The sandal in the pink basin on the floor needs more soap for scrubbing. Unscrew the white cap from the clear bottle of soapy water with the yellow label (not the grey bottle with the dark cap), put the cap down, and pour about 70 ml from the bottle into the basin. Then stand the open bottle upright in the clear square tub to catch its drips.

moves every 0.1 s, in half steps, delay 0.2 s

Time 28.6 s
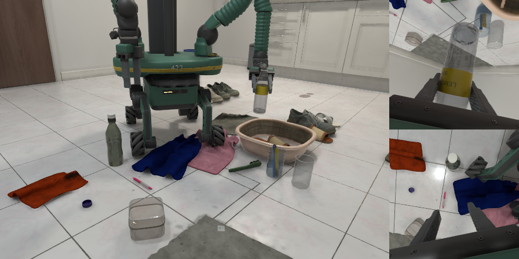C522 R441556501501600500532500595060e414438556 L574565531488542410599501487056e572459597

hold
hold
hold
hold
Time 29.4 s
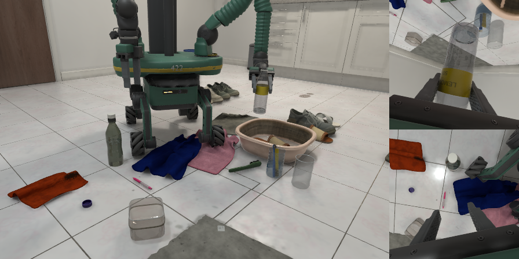C522 R441556501501600500532500595060e414438556 L574565531488542410599501487056e572459597

hold
hold
hold
hold
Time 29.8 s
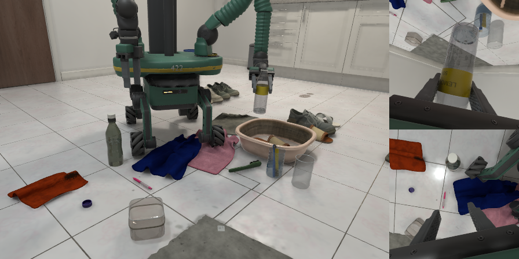C522 R441556501501600500532500595060e414438556 L574565531488542410599500487056e572459597

hold
hold
hold
hold
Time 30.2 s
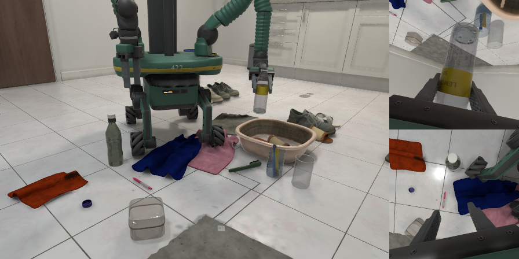C522 R441556501501600500532500595060e414438556 L574565531488542410599500487056e572459597

hold
hold
hold
hold
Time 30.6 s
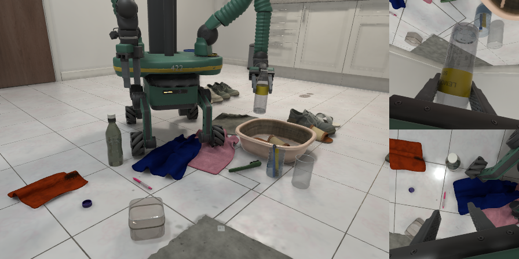C522 R441556501501600500532500595060e414438556 L574565531488542410599500487056e572459597

hold
hold
hold
hold
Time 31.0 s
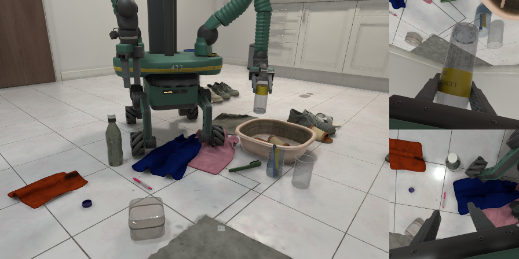C522 R441556501501600500532500595060e414438556 L574565531488542410599500487056e572459597

hold
hold
hold
hold
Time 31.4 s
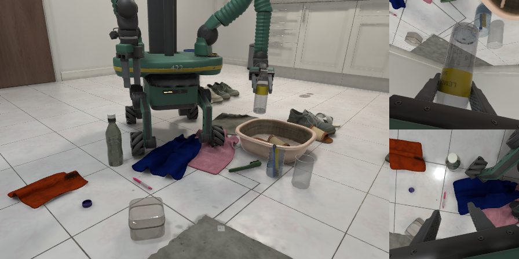C522 R441556501501600500532500595060e414438556 L574565531488542410599500487056e572459597

hold
hold
hold
hold
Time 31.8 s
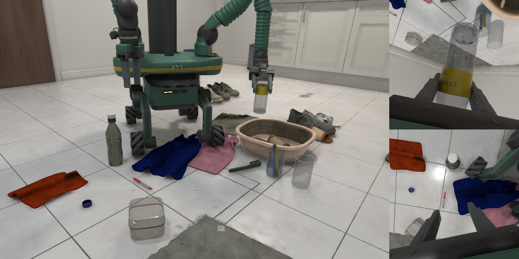C522 R441556501501600500532500595060e414438556 L574565531488542410599500487056e572459597

hold
B501500500
B509500500
B524500501
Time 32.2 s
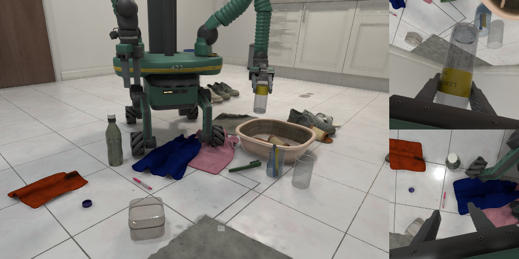C522 R441556501501600500532500595060e414438555 L574565530488542410599500487056e572459597

B539500501
B548500501
B549500501
B544500501
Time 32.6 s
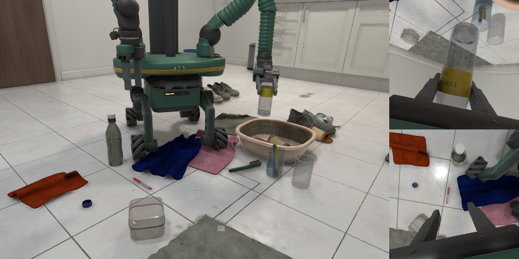C522 R446556486501600500532500595060e419438541 L579565516489542410599501488056e577459583

L499496503499500498500 B532500500
B516500500
hold
L498494501
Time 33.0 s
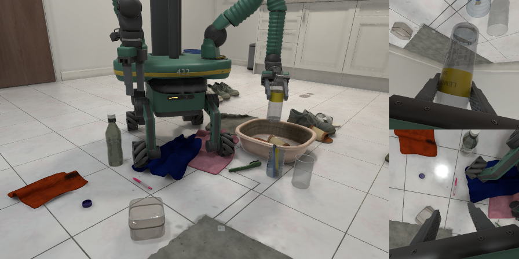C522 R450556473501600501532499595060e423438527 L583566503489542410599500488056e581459569

hold
hold
hold
L483504485500502500500
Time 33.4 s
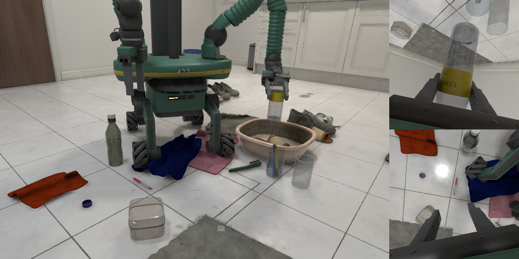C522 R450556473501600500532500595060e423438527 L583565503489542410599500488056e581459569

L464510466500504500500
L445518445500504500500
L431524430500506500500
L422528424500508500500
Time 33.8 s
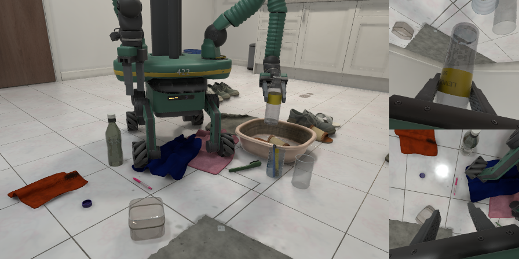C522 R450556473501600500532500595060e423438527 L576568496487542410599500485056e581461565

L422528424500508500500
L422528424502508499500
L422528424502506499500
L422528424500506500500
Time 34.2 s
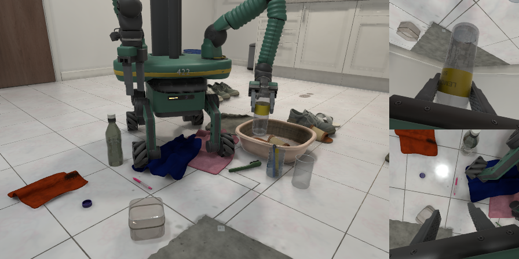C522 R450556473501600500532500595060e423438528 L560575480481542411598500479056e581469551

L422528424500506500500
L423526421
L423526421499504498500
L424526423
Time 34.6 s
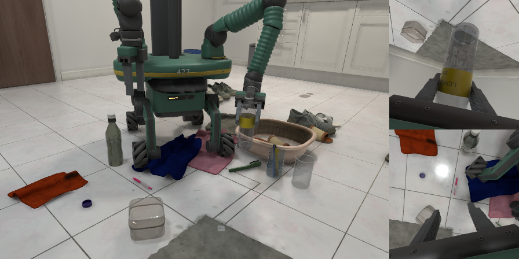C522 R450556473501600500532500595060e423438528 L543582464478542412597500476056e576478536

L425526425500504500500
L424526423
L424526423500502500500
L424526423502502499500
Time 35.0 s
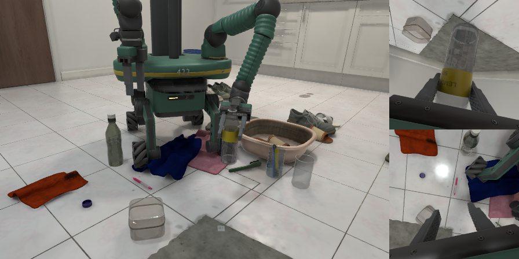C522 R450556473501600500532500595060e423438528 L524589445475542413596500473056e566487523

L425526422502504499500
L424524420500504500500
L428524425
L445516445499502498500
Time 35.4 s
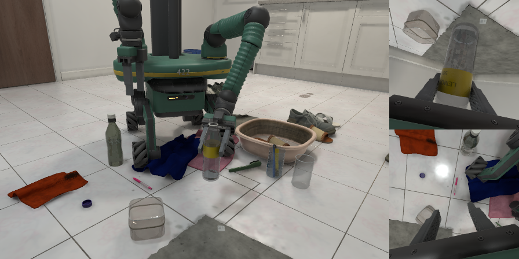C522 R450556473501600500532500595060e423438528 L510595431473542414595500470056e554496514

L468508466
L486500483
hold
L500496500
